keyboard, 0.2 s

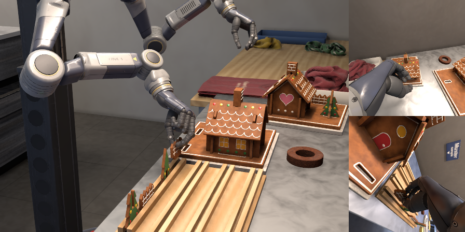R 5 475 1136, -17 85 -51, 95 -1 -32, 2, tips 16 39 123, 22 56 123, 3 56 122, -10 40 66, -22 39 59. L 243 307 1639, -7 87 -49, -99 0 15, 12, tips 15 -33 124, 21 -60 125, 4 -61 125, -12 -61 121, -27 -63 109. Base. Camera 559, 0 33 94, 100 0 0

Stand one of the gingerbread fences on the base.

R> d5 r2 w19 i1 q1 j1 x2
